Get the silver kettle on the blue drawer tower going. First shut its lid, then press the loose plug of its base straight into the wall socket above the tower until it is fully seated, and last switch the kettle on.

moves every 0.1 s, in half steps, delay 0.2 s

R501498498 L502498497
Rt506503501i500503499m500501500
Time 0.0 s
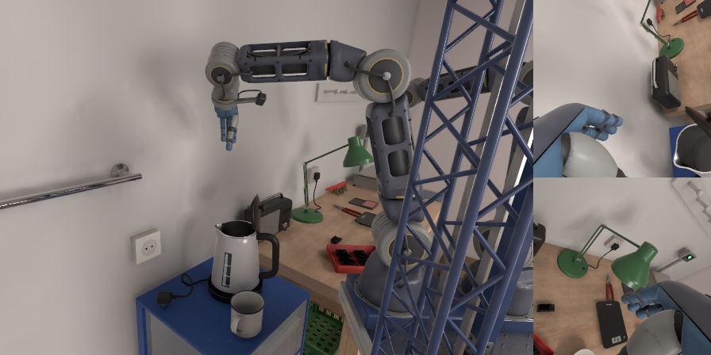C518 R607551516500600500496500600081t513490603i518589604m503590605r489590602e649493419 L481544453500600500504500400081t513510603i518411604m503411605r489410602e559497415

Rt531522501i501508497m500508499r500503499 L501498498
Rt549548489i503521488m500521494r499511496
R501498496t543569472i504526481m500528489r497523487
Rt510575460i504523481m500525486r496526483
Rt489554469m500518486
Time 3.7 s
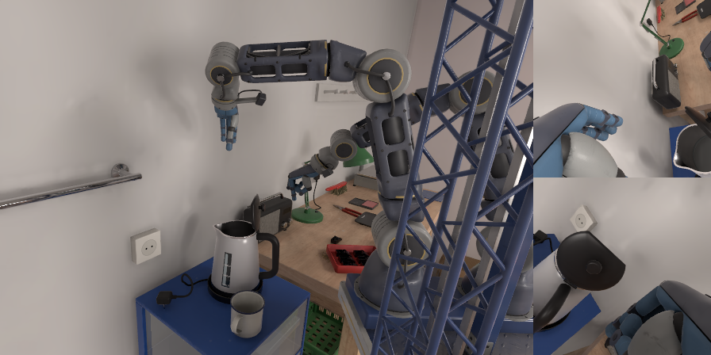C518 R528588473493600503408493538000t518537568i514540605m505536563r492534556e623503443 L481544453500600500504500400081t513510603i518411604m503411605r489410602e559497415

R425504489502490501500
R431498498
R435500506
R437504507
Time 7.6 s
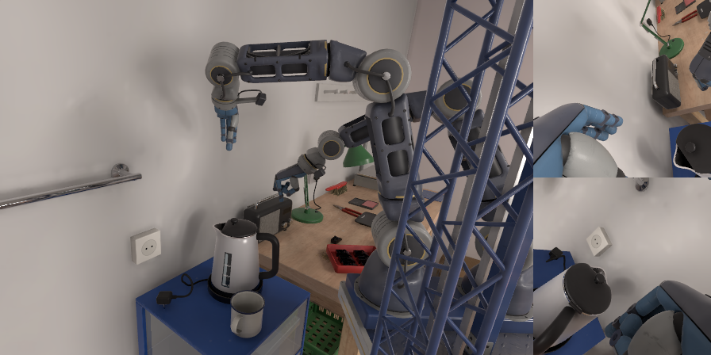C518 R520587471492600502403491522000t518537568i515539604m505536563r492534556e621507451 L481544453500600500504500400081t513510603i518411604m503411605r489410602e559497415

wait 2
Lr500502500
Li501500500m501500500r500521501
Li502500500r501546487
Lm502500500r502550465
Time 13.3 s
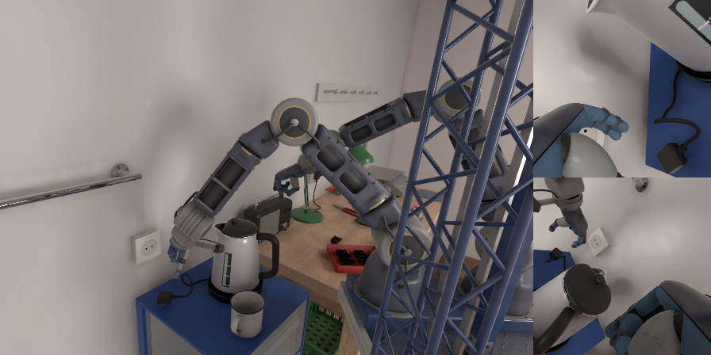C518 R520587471492600502403491522000t518537568i515539604m505536563r492534556e621507451 L448630439476597492527499404058t513496605i520426605m505424605r492466555e518524420

L467536506506522470500i500499500m499500500
L466542510506518475500m500499500
L474534509504512483500
L485520504503508492500
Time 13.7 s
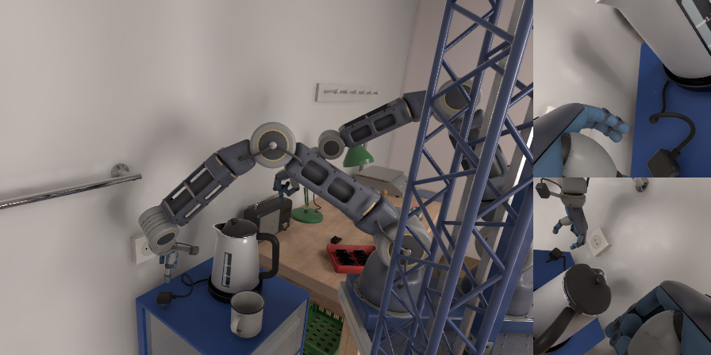C518 R520587471492600502403491522000t518537568i515539604m505536563r492534556e621507451 L443636440498600498510498400055t513494605i520427605m505426605r492466556e507540422

L493508500502504497500
hold
hold
Lt500499500i500501500m500501500
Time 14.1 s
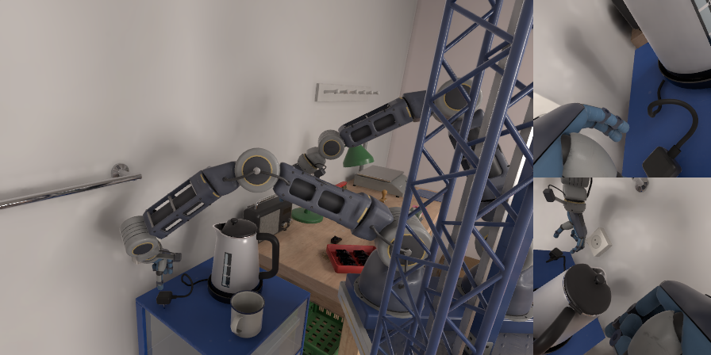C518 R520587471492600502403491522000t518537568i515539604m505536563r492534556e621507451 L439642441507600500503500400057t513496605i520425605m505426605r492466556e501552422

L501506498t500498500r500500499
L501520498t500492500i500504500m500504500r500500498
L503538500t500498500i500501500m500501500r500500499
L503548500t500492500i500504500m500505500r500500499
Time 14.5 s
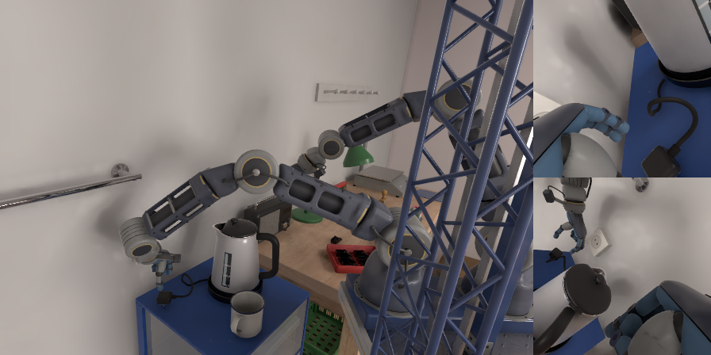C518 R520587471492600502403491522000t518537568i515539604m505536563r492534556e621507451 L439644441507600500503500400054t513493605i520427605m505427605r492466555e500554422

L501546498502502501500t500501500i500501500m500501500r500500501
L501538498t500496500i500504500m500505500
R502498497 L501528498t500497500i500505500m500505500
L501520498m500505500
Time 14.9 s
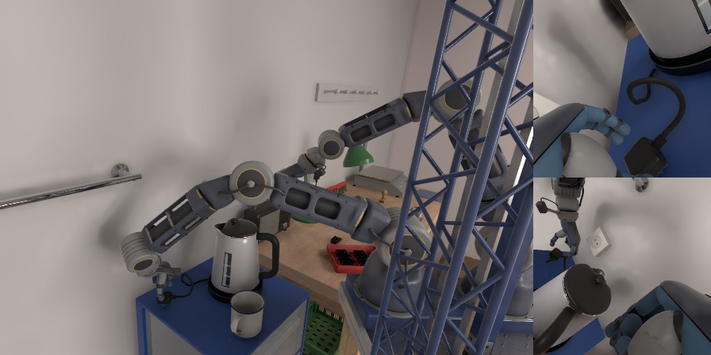C518 R520587471492600502403491522000t518537568i515539604m505536563r492534556e621507451 L439654441507600501502500400047t513489605i520430605m505430605r492466555e498561421

Lt500496500i500505500m500505500
L503502500t500496500i500505500m500505500
Lt500496500i500505500m500505500
Lt500496500i500506500m500505500
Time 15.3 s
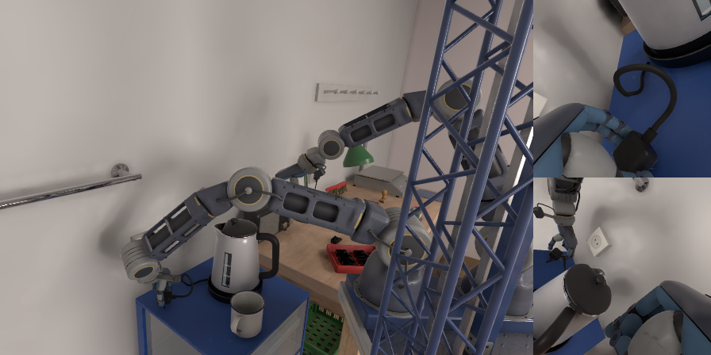C518 R520587471492600502403491522000t518537568i515539604m505536563r492534556e621507451 L439657441507600501502500400036t513485605i520436606m505437605r492466555e498563421

Lt500501500i500503500m500500499
L502498497t500493499i500503499m500503499r500500499
Lt501485497i499505499m500506498r500500497
Lt501480495i499507498m500508498
Li499508498
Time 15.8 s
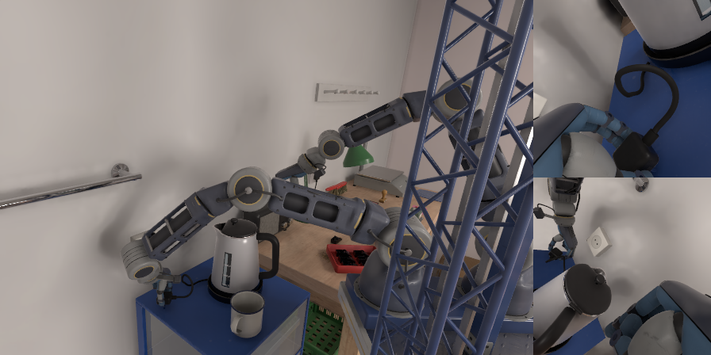C518 R520587471492600502403491522000t518537568i515539604m505536563r492534556e621507451 L439657442507600501502500400033t513484605i520439605m505439605r492466555e498563421

Li499510498m500510498r500500498
L501494498m500510497r500500498
L501484498r500500498
L501472498500500503500e506476495
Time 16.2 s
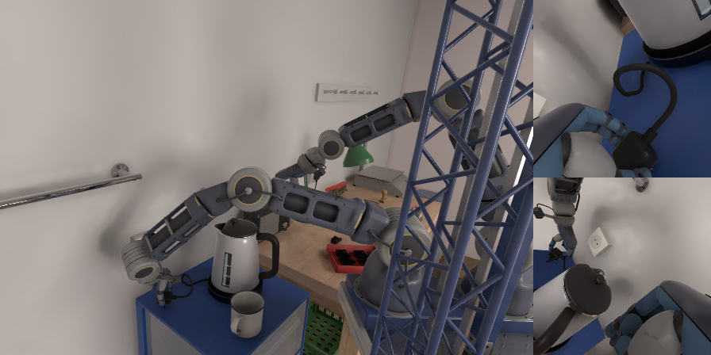C518 R520587471492600502403491522000t518537568i515539604m505536563r492534556e621507451 L439658441507600501502500400031t513482604i520439605m505439605r492466552e498563421

L503458500501502508500t502482496i499509498r500500498e510458492
L502448501506506516500
L500458503507508525500
L500474503510510531500r500499498
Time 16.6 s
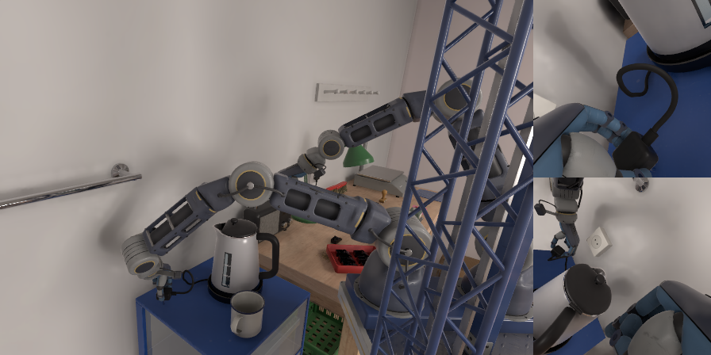C518 R520587471492600502403491522000t518537568i515539604m505536563r492534556e621507451 L439653442504600501501501400031t513483604i520439605m506440605r492466550e499558421

L500482503510510534500
L502482504510510534500
L502482504512512532500
L499484504512512532500r500499499
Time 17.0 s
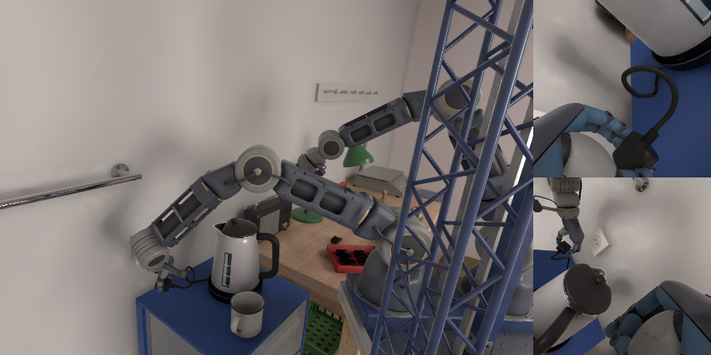C518 R520587471492600502403491522000t518537568i515539604m505536563r492534556e621507451 L438646443480597509493508401031t513483605i520439605m506440605r492465548e502547416

L499484504512510532500
L501484506510510534500
L500484503510512534500
L499484504512512532500e503500461
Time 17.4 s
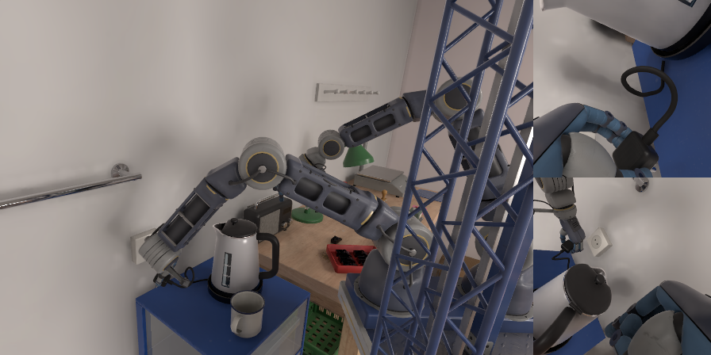C518 R520587471492600502403491522000t518537568i515539604m505536563r492534556e621507451 L437643445461590518483513402031t513483605i520439605m506440605r491464547e504544411

L499484504512512532500
L500486503510512534500
L499486504510510534500
L499486504510510534500
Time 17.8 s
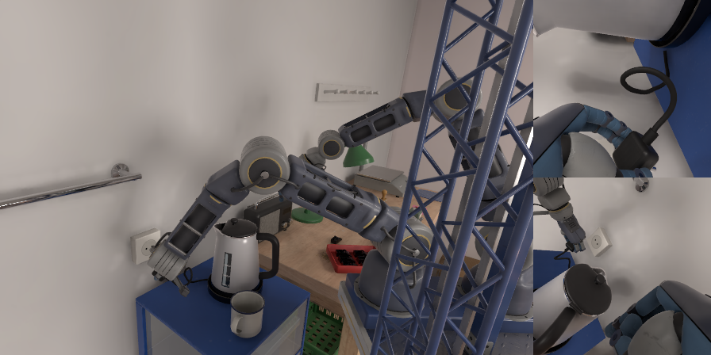C518 R520587471492600502403491522000t518537568i515539604m505536563r492534556e621507451 L436640447442576529472515405031t513483605i520439605m506440605r491464547e504544403

L499486504510512534500
L498486503510512534500
L498486503512510532500
L499486504512510532500
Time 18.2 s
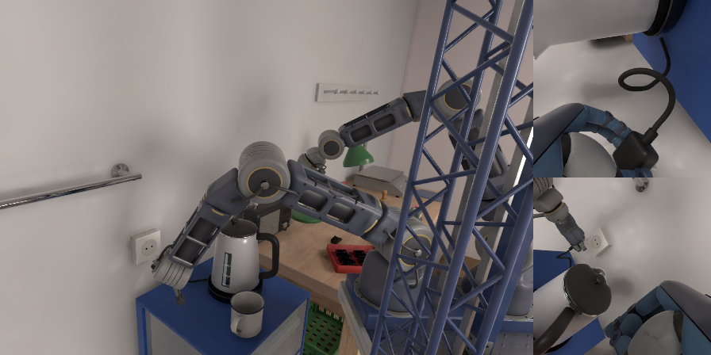C518 R520587471492600502403491522000t518537568i515539604m505536563r492534556e621507451 L435637448428557540461514409031t513483605i520439605m506440605r491464547e504546397

L499484504510512534500
L498486503510512534500
L497486505510510534500e494532477
L497488505510510531500e494534481
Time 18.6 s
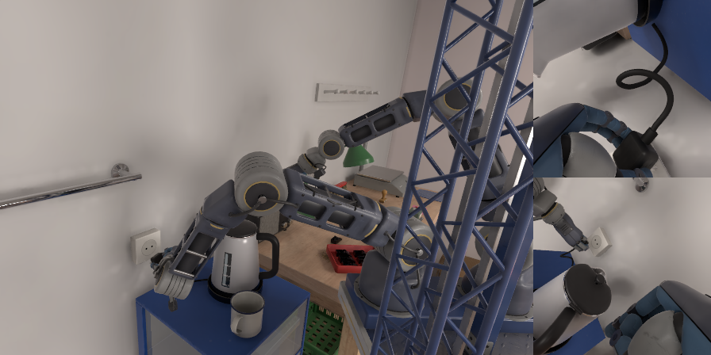C518 R520587471492600502403491522000t518537568i515539604m505536563r492534556e621507451 L434633450420534550451510414031t513483605i520439605m506440605r491464547e503551393

L497486505511510530500
L498488503509510528500
L499490502505506521500
L500492500504504512500
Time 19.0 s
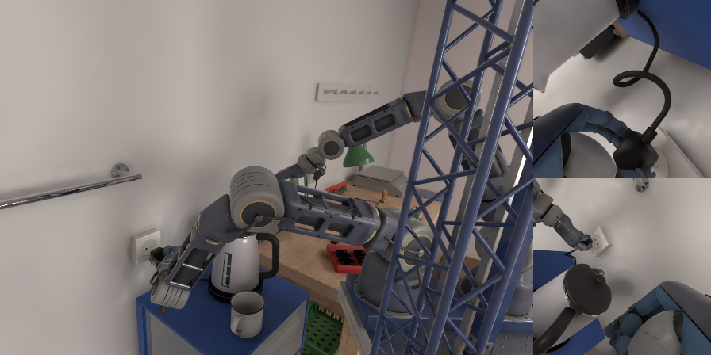C518 R520587471492600502403491522000t518537568i515539604m505536563r492534556e621507451 L433630452419510558442504418031t514483605i520440605m506440605r491464547e501558390

hold
L501498498t500481495
hold
hold
